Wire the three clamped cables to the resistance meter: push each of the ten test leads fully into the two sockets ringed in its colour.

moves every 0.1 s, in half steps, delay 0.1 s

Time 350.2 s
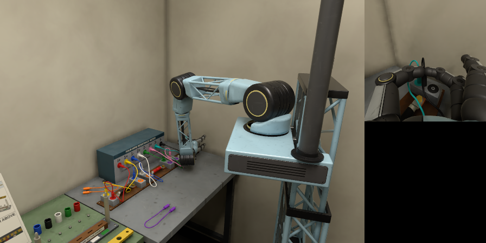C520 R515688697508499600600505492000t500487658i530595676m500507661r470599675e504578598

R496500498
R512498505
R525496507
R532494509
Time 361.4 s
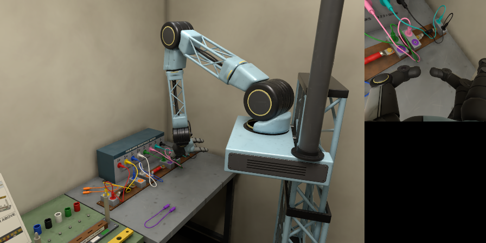C520 R504682624506574567590467528019t500478657i530624657m500520660r470624657e495516576

R473496414452444465500
R475496412453440469500
R473498411457436474500
R475498412460432477500
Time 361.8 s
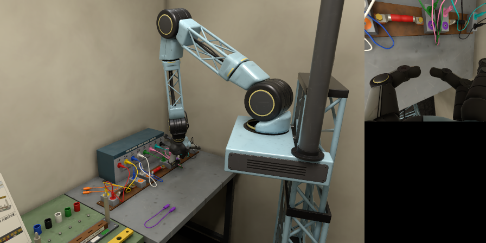C520 R499682607505589546566463566019t500478657i530624657m500520660r470624657e492505563

R473500411463428480500
R472502407468428483500
R472508404478426485500
R471512399485426487500
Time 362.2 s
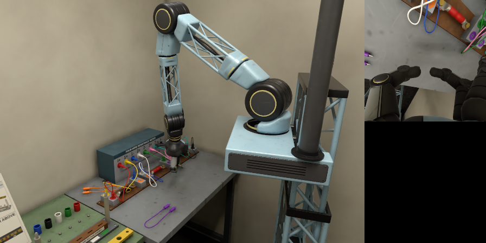C520 R493682585503598521512479597019t500478657i530624657m500520660r470624657e490500555

R471520397492426488500
R470524398496428490500
R471530397498434489500
R473534395498438489500
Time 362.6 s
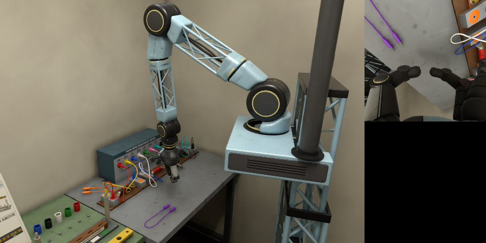C520 R487686564502599516458487590019t500478657i530624657m500520660r470624657e480503541

R472536401498448491500
R476538414497458494500
R484542444497474497500
R493542474499488499500
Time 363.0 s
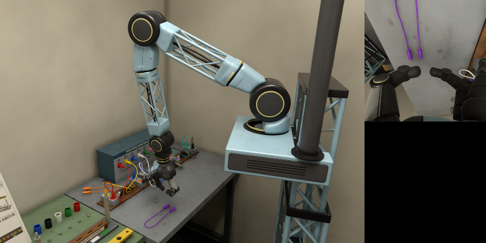C520 R481693543503599516426492566019t500478657i530624657m500520660r470624657e469511521

R497528494
R500510500
hold
hold
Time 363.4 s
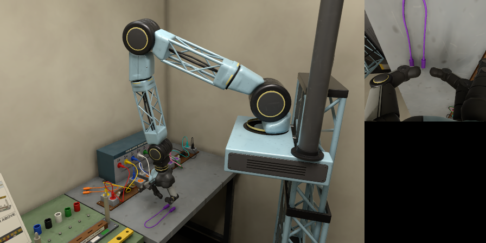C520 R480699539503599516422493562019t500478657i530624657m500520660r470624657e465517518

hold
R500500500500498500500
hold
R499508499500512500500
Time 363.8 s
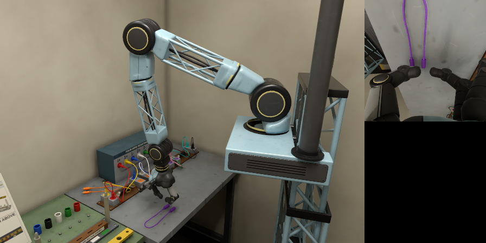C520 R480699539503599516422492562019t500478657i530624657m500520660r470624657e465517519

R494526497500534500500
R492540494499546499500
R492546494500550500500
R496542496500538500500
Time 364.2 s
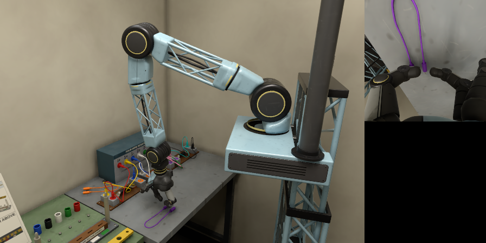C520 R479704539506599514436493576019t500478657i530624657m500520660r470624657e464522519

R500536497500518500500
R500526500t500503500m500497500
R501512501500500500500t500504500m500495500
hold
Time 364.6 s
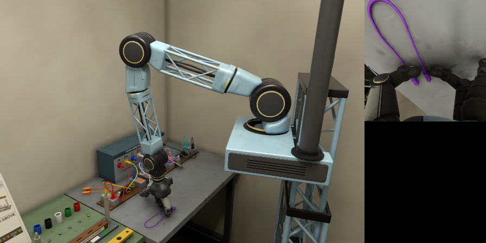C520 R479712538509599513450493586018t500478657i530624657m500520660r470624657e461529521

Rt500504500m500495500
Rm500495500
R500500500t500503500m500495500
Rt500504500m500495500
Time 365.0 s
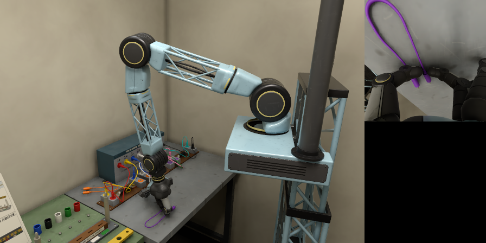C520 R479712538509599513450493586009t500482658i530624657m500514660r470624657e461529521

Rt500504500m500495500
Rt500504500m500495500
Rt500499500m500499500
Rt500503498i500498502m500495497r500498502
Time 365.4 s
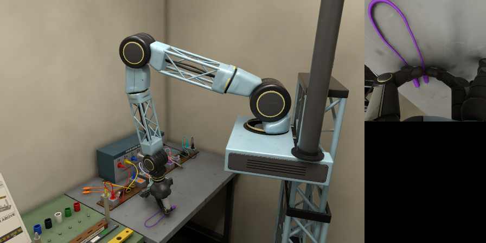C520 R479712538509599513450493586001t500485658i530624657m500509660r470624657e461529521

Ri500496503m500494497r500496504
R500496500i500495504r500495504
R500484500i500496503r500495504
R500472500i500498502r500498501
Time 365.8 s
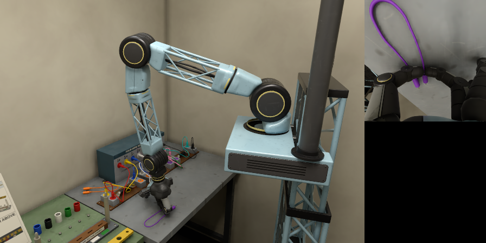C520 R479712538509599513450493586000t500485658i530620660m500508660r470621660e461529521

R500460500r500499501
R501464499i500499501
R500480500i500498502r500498502
Rt500504498i500497502m500495497r500497502
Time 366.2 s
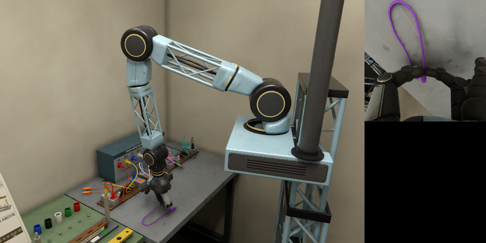C520 R479705538508599513450493586000t500485657i530619662m500507660r470619662e463522519

Ri500495503m500495497r500496503
Rt500505498m500494496r500496503
R500498500i500496503m500493496r500495503
Rt500505498i500496503m500492496r500495503
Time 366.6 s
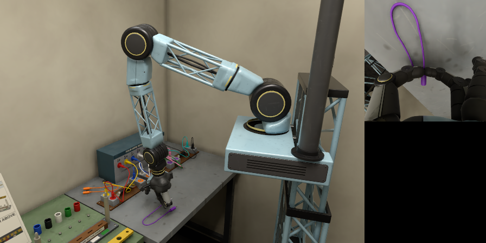C520 R479704538509599513450493586000t500486657i530614665m500507660r470615664e464522519

Rt500506497m500491495
R500496500i500497502m500490494r500498502
R501474507500502500500t500507497i500497502r500498502
R502448520501508501500t500507496m500489493r500497502
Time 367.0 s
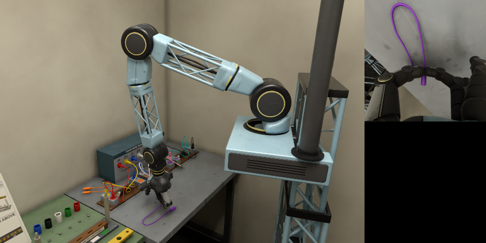C520 R479704538509599513450493586000t500486658i530610668m500507660r470610668e464521519

R503432551503520503500t500508496m500488493
R504430580503532506500i500498501m500487492
R507436594505540509500t500509495m500486491r500499500
R506444597511544515500m500485491
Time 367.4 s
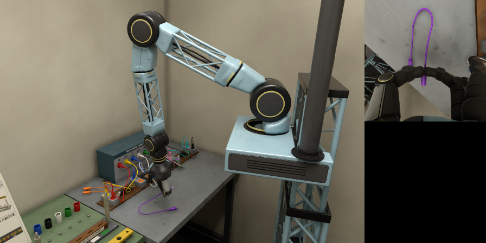C520 R479693545508599513459491591000t500487658i530608669m500507660r470607670e471509524

R507458588517544525500t500510494m500485490e551460575
R507470582522542534500i500501500m500484490r500501499e552474588
R509484573522536537500t500511494i500501499m500483489r500502499
R505492563518530535500
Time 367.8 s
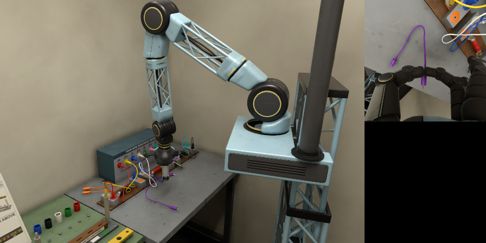C520 R481682567497597523496477597000t500487658i530607670m500507660r470606670e482500539

R506496557518528535500t500512493m500482488r500501500
R506498557518526538500m500481487r500499501
R506500557518526541500t500512492i500500501m500480486
R507504561518526546500
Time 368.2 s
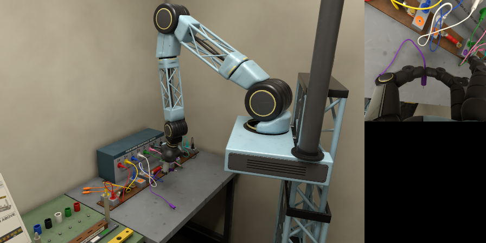C520 R482680581480590538524467591000t500487658i530608669m500507660r470608669e492503560

R505504568519526553500t500513491i500498502m500479485r500498501
R506506573520524558500
R508506574520520560500t500514491m500477484r500498501
R506506573520516560500
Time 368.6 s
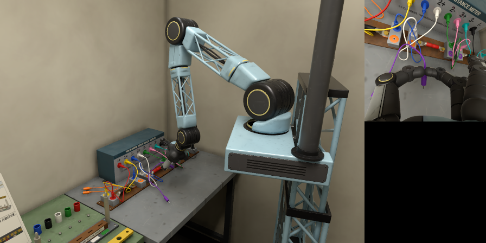C520 R482680594462576553549468581000t500487658i530607670m500507660r470607670e502517583

R506506575520514560500t500515490i500499500m500476483r500498501
R507506580521510559500
R507504582521504556500t500516490i500498501m500475482r500498501e552620561
R507504585524500551500t500516489i500497501m500474481r500498501
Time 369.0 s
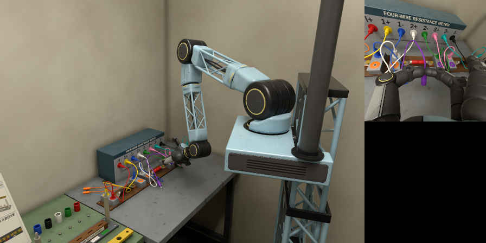C520 R484680613442544568570485570000t500487658i530605671m500507661r470604671e514541602

R505502589530498543500
R504506591531496534500t500517488i500497502m500473479r500498502
R498512588527496530500
R491522570519498521500t500518487i500498501m500472478r500497502
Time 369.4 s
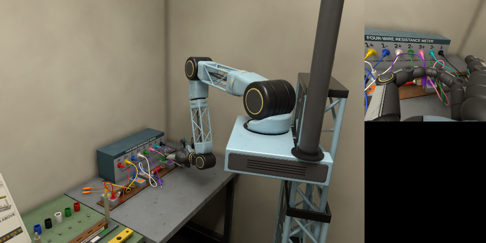C520 R485679630433515573573494568000t500487658i530602672m500507661r470603672e523560610

R482532546
R482530522t500519487i500498501m500470477r500499500
R490518507500500500500i500498501m500470476r500499500
Rt500520486r500498501
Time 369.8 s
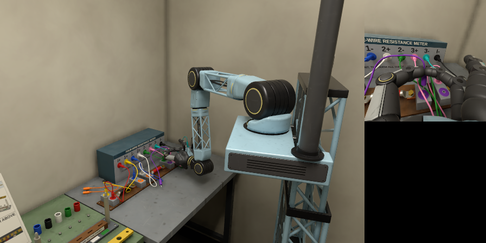C520 R482684643431499572572495569000t500488658i530600674m500507661r470600674e526572611

Ri500498501m500469475r500497501
R499500499
Rt500521485i500498501m500467473r500498501
hold
Rt500522484i500497501m500467472r500498501
hold
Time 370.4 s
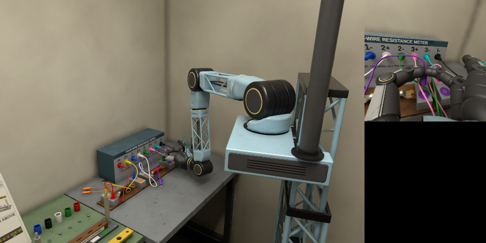C520 R482685643431499572572495569000t500488658i530597675m500507661r470597675e526572611

hold
R501508501
R503516503503502500500
R503518500
R501514499
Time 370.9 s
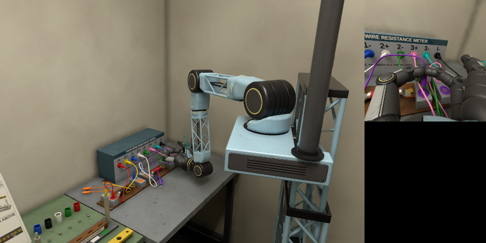C520 R482687644432498573573495568000t500488658i530595676m500507661r470595676e526574611

R500510500
R500510500
R500510500
R501508499
